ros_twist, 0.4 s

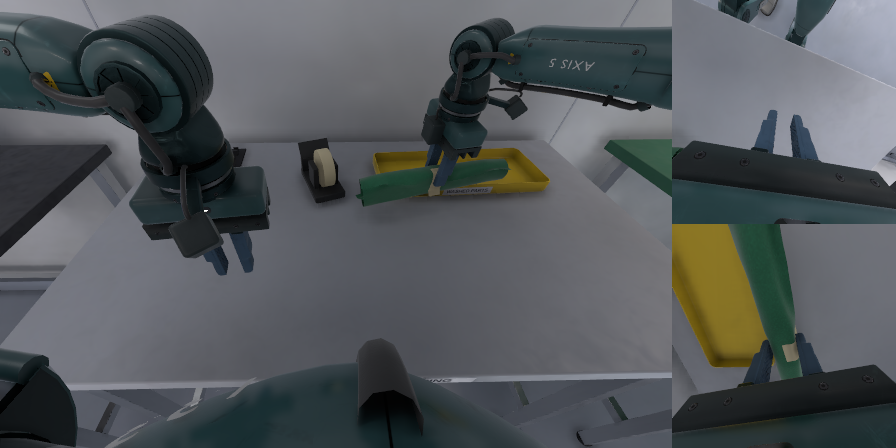R 566 -118 91, 10 2 -99, -94 -32 -10, 32. L 290 163 122, -1 1 -100, -28 96 1, 20. Base. Head 8 45. Camera 110 11 390, 70 10 -71, 14 -99 0

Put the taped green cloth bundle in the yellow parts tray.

right_twist: {linear: {x: 0.187, y: -0.100, z: -0.006}, angular: {x: 0.13, y: -0.40, z: -0.15}}
right_gripper: {position: 0.000}
left_twist: {linear: {x: 0.000, y: 0.000, z: 0.000}, angular: {x: 0.00, y: 0.00, z: 0.00}}
left_gripper: {position: 0.020}
cmd_vel: {linear: {x: 0.000, y: 0.000}, angular: {z: 0.000}}
head: {pan: 0.00, tilt: 0.00}
